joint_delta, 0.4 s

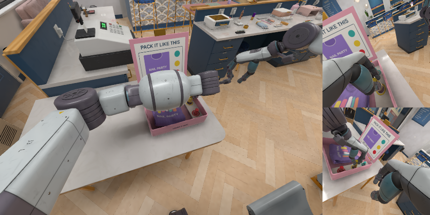R joints 105 100 -87 111 104 -50 -25, 545 -565 213, 0 0 -100, 87 50 0, 25, tips 21 35 154, 30 81 155, 6 81 154. L joints 94 -6 -91 94 27 -90 101, 604 -370 105, 8 -17 -98, -100 0 -8, 9, tips 22 -41 153, 30 -66 154, 5 -73 154. Torso joints 468. Base. Head -20 52. Camera 193 -26 621, 58 -21 -79, -34 -94 0

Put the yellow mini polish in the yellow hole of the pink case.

Rt500500500i500500500m500500501 L501500492498500506506491t500492498i500502499m501506498 B500500500 E501500
